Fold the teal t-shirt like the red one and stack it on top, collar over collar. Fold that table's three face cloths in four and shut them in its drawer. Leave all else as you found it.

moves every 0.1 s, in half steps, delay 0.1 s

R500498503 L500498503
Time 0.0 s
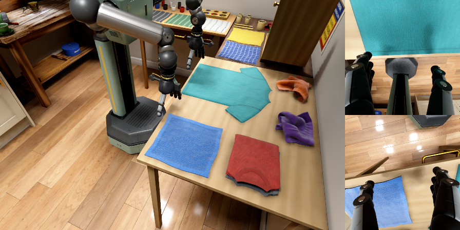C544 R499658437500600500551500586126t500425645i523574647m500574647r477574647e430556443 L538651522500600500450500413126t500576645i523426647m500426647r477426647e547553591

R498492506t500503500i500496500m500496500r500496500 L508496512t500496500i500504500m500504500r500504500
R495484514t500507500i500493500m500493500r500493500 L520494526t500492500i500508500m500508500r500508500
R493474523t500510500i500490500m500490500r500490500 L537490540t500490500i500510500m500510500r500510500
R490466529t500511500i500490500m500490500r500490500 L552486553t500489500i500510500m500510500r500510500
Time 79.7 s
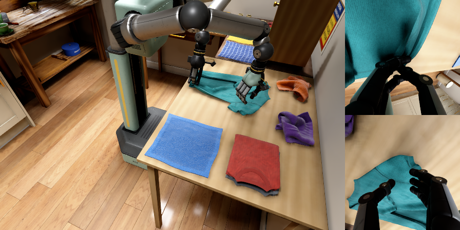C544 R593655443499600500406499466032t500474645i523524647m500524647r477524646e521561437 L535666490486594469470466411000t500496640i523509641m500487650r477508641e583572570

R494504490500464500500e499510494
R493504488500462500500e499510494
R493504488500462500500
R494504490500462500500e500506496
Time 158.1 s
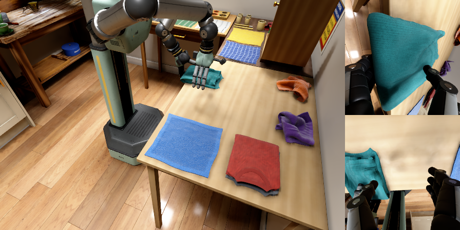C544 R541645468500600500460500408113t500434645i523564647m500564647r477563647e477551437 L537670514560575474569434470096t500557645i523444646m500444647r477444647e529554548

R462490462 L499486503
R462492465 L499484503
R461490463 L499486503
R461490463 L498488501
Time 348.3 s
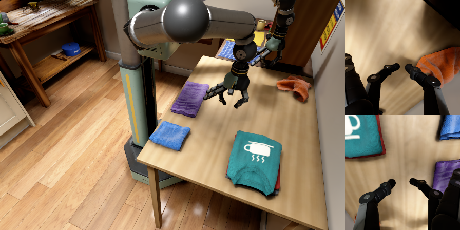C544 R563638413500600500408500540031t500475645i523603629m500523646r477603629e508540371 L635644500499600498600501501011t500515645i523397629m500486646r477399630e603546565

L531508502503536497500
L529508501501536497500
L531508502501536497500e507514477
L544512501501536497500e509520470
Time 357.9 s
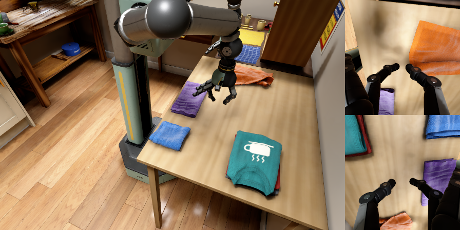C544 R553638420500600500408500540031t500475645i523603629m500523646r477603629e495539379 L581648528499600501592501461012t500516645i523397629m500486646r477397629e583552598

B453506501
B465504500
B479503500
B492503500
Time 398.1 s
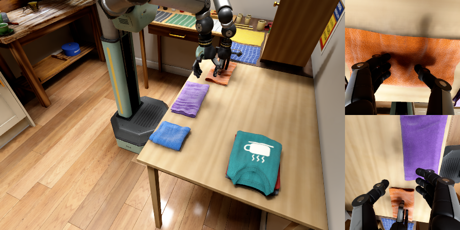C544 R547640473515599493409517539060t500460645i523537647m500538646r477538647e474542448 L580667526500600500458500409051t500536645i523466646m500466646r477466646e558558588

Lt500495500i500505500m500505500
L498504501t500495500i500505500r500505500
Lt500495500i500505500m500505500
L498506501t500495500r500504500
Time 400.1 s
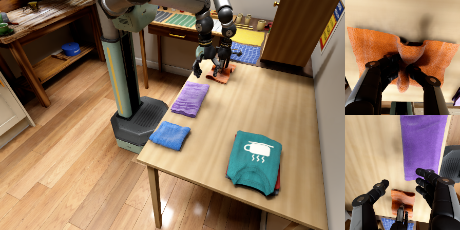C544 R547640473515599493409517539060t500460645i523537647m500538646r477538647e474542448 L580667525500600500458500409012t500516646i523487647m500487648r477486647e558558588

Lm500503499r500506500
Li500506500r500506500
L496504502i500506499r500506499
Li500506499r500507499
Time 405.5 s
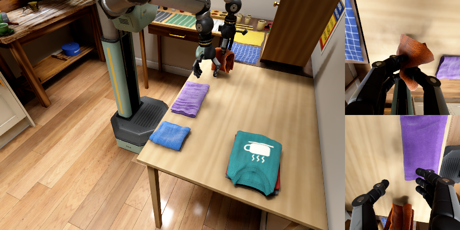C544 R547640473515599493409517539060t500460645i523537647m500538646r477538647e474542448 L579636525500600500457500410007t500515645i523499646m500490647r477498646e554539593

L499472503
L499480503
L499490503
hold
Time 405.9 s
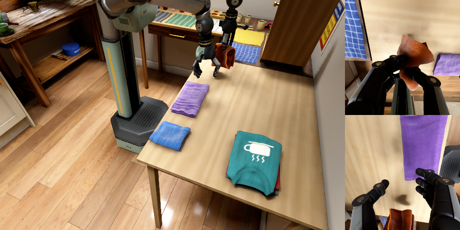C544 R547640473515599493409517539060t500460645i523537647m500538646r477538647e474542448 L579630525500600500457500410007t500515645i523499646m500490647r477498646e552536593

hold
hold
hold
hold
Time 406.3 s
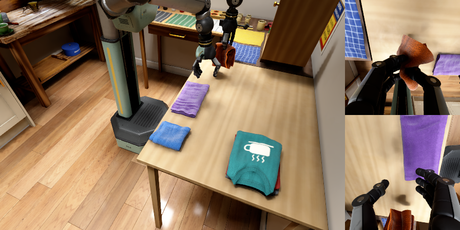C544 R547640473515599493409517539060t500460645i523537647m500538646r477538647e474542448 L579629525500600500457500410007t500515645i523499646m500490647r477498646e552536593

hold
hold
hold
hold
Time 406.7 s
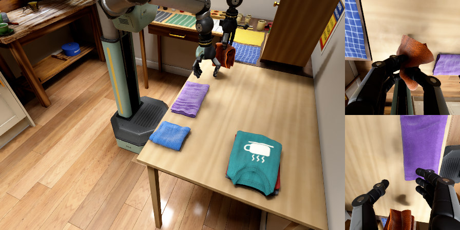C544 R547640473515599493409517539060t500460645i523537647m500538646r477538647e474542448 L579629525500600500457501410007t500515645i523499646m500490647r477498646e552536593

hold
hold
hold
hold
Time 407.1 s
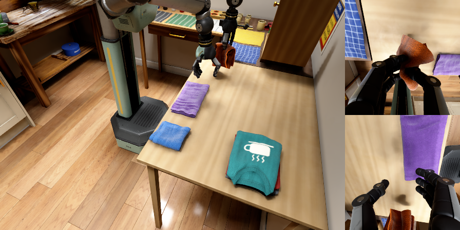C544 R547640473515599493409517539060t500460645i523537647m500538646r477538647e474542448 L579629525500600500457501410007t500515645i523499646m500490647r477498646e552536593

hold
hold
hold
hold
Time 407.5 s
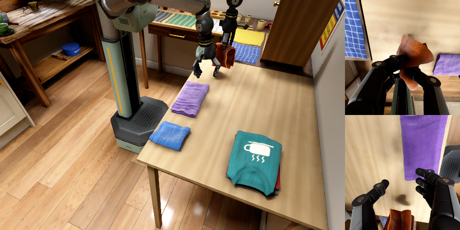C544 R547640473515599493409517539060t500460645i523537647m500538646r477538647e474542448 L579629525500600500457501410007t500515645i523499646m500490647r477498646e552536593

Lt500495500i500495500m500506498r500495500
hold
Li500495500r500495500
Li500495500r500495500
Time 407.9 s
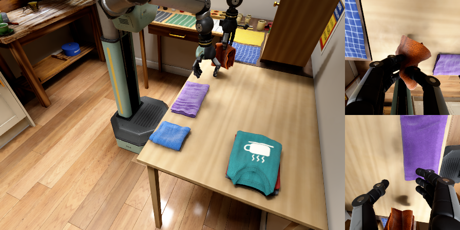C544 R547640473515599493409517539060t500460645i523537647m500538646r477538647e474542448 L579629525500600500457500410008t500515646i523494646m500489647r477494646e552536593

Li500494500r500494500
Li500494500r500494500
Li500495501
hold
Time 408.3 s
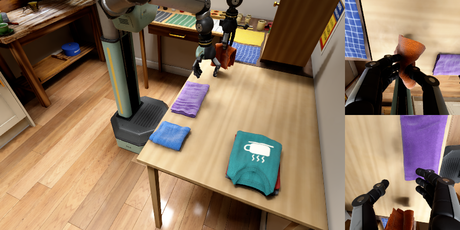C544 R547640473515599493409517539060t500460645i523537647m500538646r477538647e474542448 L579629525500600500457500410008t500515646i523488646m500489647r477487646e552536593

Li500498500
hold
hold
hold
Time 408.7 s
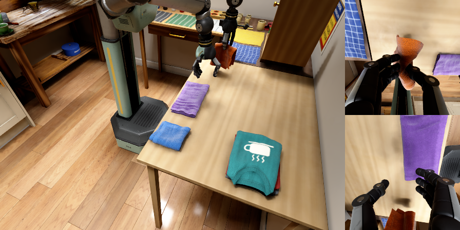C544 R547640473515599493409517539060t500460645i523537647m500538646r477538647e474542448 L579629525500600500457500410008t500515646i523485647m500489647r477486646e552536593

hold
hold
hold
hold
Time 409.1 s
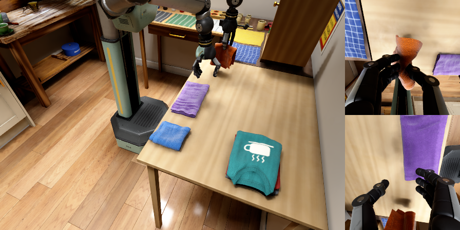C544 R547640473515599493409517539060t500460645i523537647m500538646r477538647e474542448 L579629525500600500457500410008t500515646i523485646m500489647r477486646e552536593

hold
hold
hold
hold
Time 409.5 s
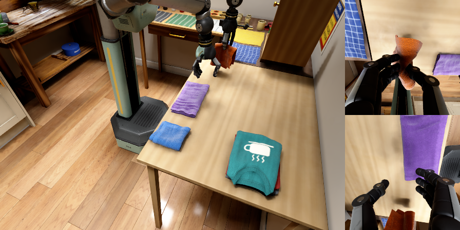C544 R547640473515599493409517539060t500460645i523537647m500538646r477538647e474542448 L579629525500600500457500410008t500515646i523485646m500489647r477486646e552536593

hold
hold
hold
hold
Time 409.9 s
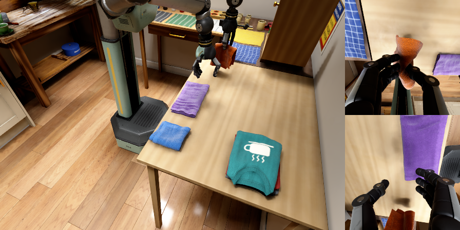C544 R547640473515599493409517539060t500460645i523537647m500538646r477538647e474542448 L579629525500600500457500410008t500515646i523485646m500489647r477486646e552536593

hold
B497498500
B490494500
B481488500
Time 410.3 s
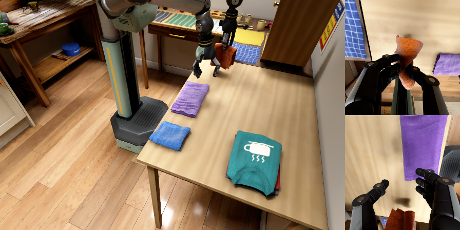C544 R547641473515599493409517539060t500460645i523537647m500538646r477538647e473542448 L579630525500600500457500410008t500515646i523485646m500489647r477486646e552536593

B471483500
B463478500
B456473499
B452470499
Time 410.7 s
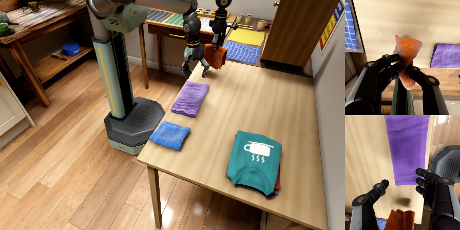C544 R530640471515599493409517539060t500460645i523537647m500538646r477538647e459542446 L563629523500600500457500410008t500515646i523485646m500489647r477486646e538535592

B448468499
B444466500
L497498503 B443465500
B443465499
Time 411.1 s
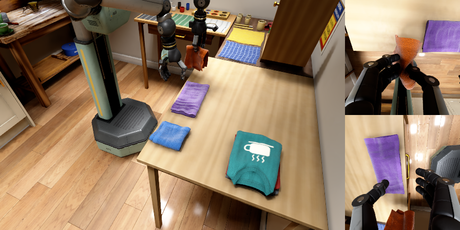C544 R507641467515599493409517539060t500460645i523537647m500538646r477538647e433542442 L539629519500600500457500410008t500515646i523485646m500489647r477486646e512536588

B444467499
B447469500
B452471500
B460475499
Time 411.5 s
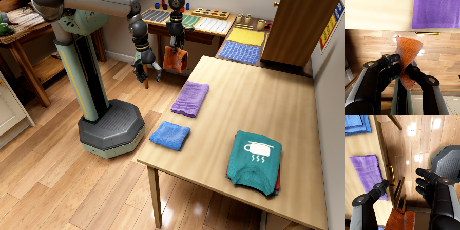C544 R475640463516599493410517539060t500460645i523537647m500538646r477538647e405542438 L507629515500600500457501410008t500515646i523485646m500489647r477486646e484536584

B467480499
B475485500
B483490500
B492495500
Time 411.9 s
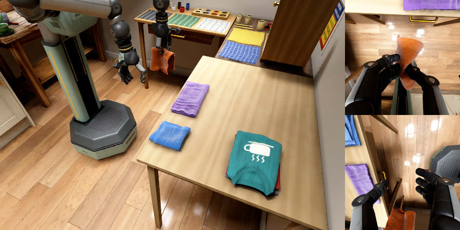C544 R460640460516599493410517539060t500460645i523537647m500538646r477538647e388542436 L492629513500600500457501410008t500515646i523485646m500489647r477486646e467536581

hold
hold
hold
hold
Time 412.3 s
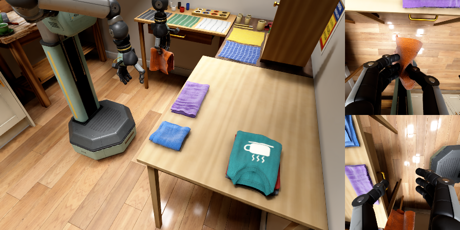C544 R459641460515599493409517539060t500460645i523537647m500538646r477538647e385542436 L492630513500600500457500410008t500515646i523485646m500489647r477486646e464536581

hold
hold
hold
hold
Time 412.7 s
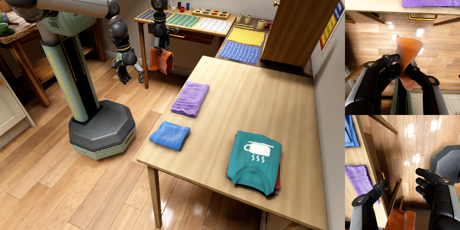C544 R458640460516599493410517539060t500460645i523537647m500538646r477538647e385542435 L491629513500600500456500410008t500515646i523485646m500489647r477486646e464536581

L499498503
R499500503
R496506502e503510501 Le497506497
R496514502e503518501 Le494510496
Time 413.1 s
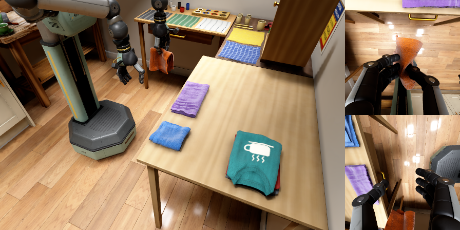C544 R459641460515599493410517539060t500460645i523537647m500538646r477538647e385542436 L491629513500600500457500410008t500515646i523485646m500489647r477486646e464536581

R499520503e503524501 L499496503e492514497
R501524502e505530502 Le492516497
R499530503e505536502 Le489520496
R499534503e503538503 Le488522497
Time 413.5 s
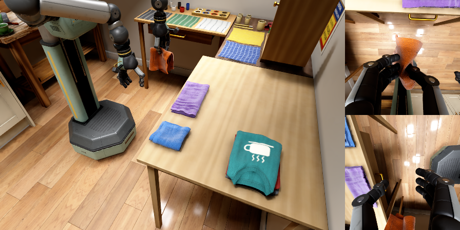C544 R459646460515599493410517539060t500460645i523537647m500538646r477538647e385547435 L491629513500600500457500410008t500515646i523485646m500489647r477486646e463538581

R499536503e503540503 Le487524495
R499536503e503542501 L499498503e486524493
R499538503e504542500 Le484524494
R499536503e503540501 Le485524491
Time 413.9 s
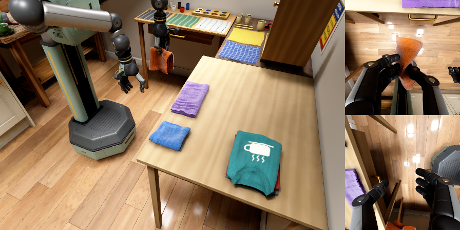C544 R459655460515599493410517539060t500460645i523537647m500538646r477538647e385555435 L491629513500600500457500410008t500515646i523485646m500489647r477486646e460542581

R499534503e503538501 Le485522491
R499530503e503534501 Le488522492
R499526503e503530501 L500500504e488520492
R499518503e503524501 Le490516491
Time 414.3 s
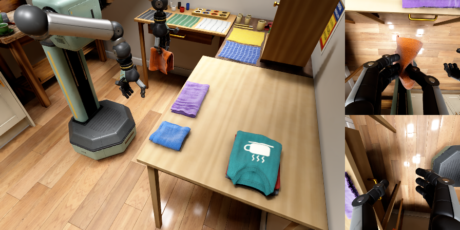C544 R459663460515599493410517539060t500460645i523537647m500538646r477538647e385564435 L491629513500600500456500410008t500515646i523485646m500489647r477486646e457547581

R499512503e505516502
R499506503
hold
hold
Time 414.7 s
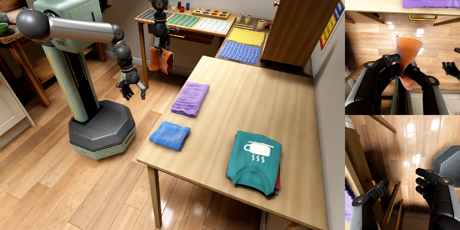C544 R459665460515599493410517539060t500460645i523537647m500538646r477538647e385567436 L491629513500600500457500410008t500515646i523485646m500489647r477486646e455548580

hold
hold
hold
hold
hold
